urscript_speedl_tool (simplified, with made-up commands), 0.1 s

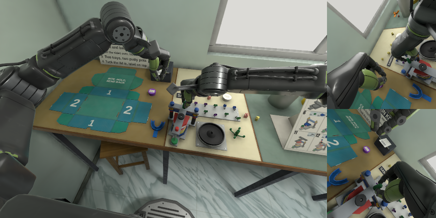R 85 425 385, -2 100 2, -22 -2 98, 5, tips 15 32 124, 16 59 126, 7 45 63, -10 43 56, -22 42 51. L -14 322 410, 0 100 0, -74 0 -68, 0, tips 15 -41 124, 18 -52 125, 7 -44 68, -10 -41 61, -22 -40 55. Base. Camera 559, 0 77 64, 100 0 0

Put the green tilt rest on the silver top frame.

right: speedl(in_tool([0.000, 0.000, 0.000, 0.00, 0.00, 0.00]), a=5)
right: rq_move(228)
right: set_thumb([0.000, 0.000, 0.000])
right: set_index([0.000, 0.000, 0.000])
right: set_middle([0.000, 0.000, 0.000])
right: set_ring([0.000, 0.000, 0.000])
right: set_little([0.000, 0.000, 0.000])
left: speedl(in_tool([-0.003, -0.002, -0.040, 0.00, 0.00, 0.00]), a=5)
left: rq_move(255)
left: set_thumb([0.000, 0.000, 0.000])
left: set_index([0.000, 0.000, 0.000])
left: set_middle([0.000, 0.000, 0.000])
left: set_ring([0.000, 0.000, 0.000])
left: set_little([0.000, 0.000, 0.000])
set_base([0.000, 0.000, 0.00])
